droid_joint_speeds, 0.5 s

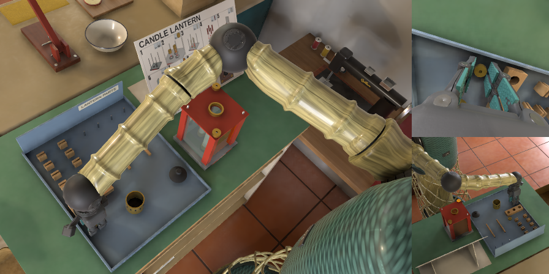R joints 97 1 64 90 -83 -65 6, 662 234 29, 1 0 -100, 98 -17 1, 29. Torso joints 724. Base. Camera 356 394 1056, 19 -50 -85, -79 -59 17

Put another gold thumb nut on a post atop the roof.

[0.04, 0.01, 0.01, 0.02, 0.03, -0.01, 0.00, 0.87, 0.000, 0.000, 0.000, 0.000]
